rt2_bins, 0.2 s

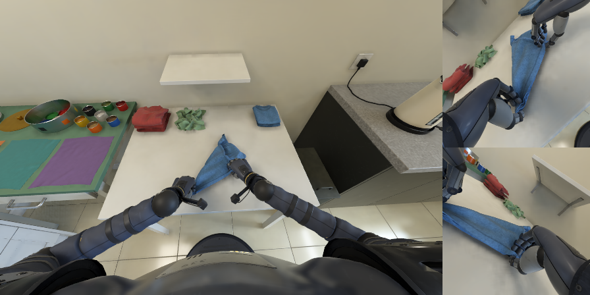R 456 -78 19, 38 18 -91, 82 39 42, 9, tips 15 36 124, 21 61 125, 4 58 125, -12 60 121, -28 59 110. L 360 109 23, 0 0 -100, -98 21 0, 16, tips 15 -30 124, 21 -61 125, 4 -62 125, -13 -59 122, -28 -63 109. Base. Camera 123 -5 652, 60 -4 -80, -7 -100 0

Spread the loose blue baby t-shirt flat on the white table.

0 129 129 127 128 128 128 246 128 129 128 128 127 128 128 126 128 128 126 128 128 125 128 130 128 128 128 128 128 228 128 127 128 128 131 128 128 130 128 128 131 128 128 132 128 128 128 128
